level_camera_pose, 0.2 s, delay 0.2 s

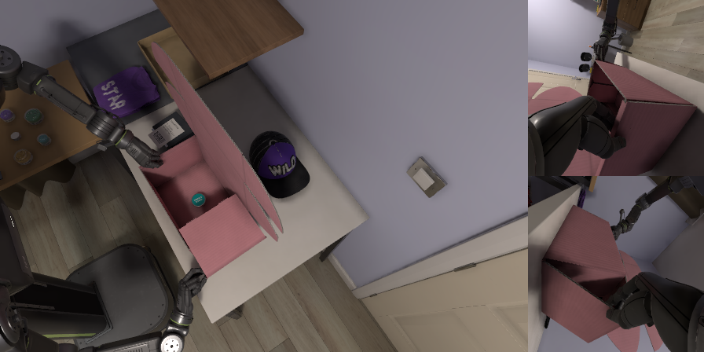R -174 1057 148, 76 14 63, -46 -56 68, 0, tips 13 35 104, 22 45 106, 5 50 102, -8 34 50, -17 33 45. L -353 1014 512, 45 85 29, -54 0 84, 7, tips 11 -29 104, 17 -49 105, 5 -49 105, -8 -36 47, -18 -35 43. Base. Camera 1169, 0 91 41, 100 0 0
R456764287576514563454444568000t500500500i500500500m500500500r500500500l500500500 L412754378545585529446500584007t500500500i500500500m500500500r500500500l500500500 B500500500

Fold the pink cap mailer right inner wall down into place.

R456764287576514563454444569000t502520491i493483492r500501497l500501498 L412753378545585529446500584008t500501500i500499500m500499500r500501500l500501501
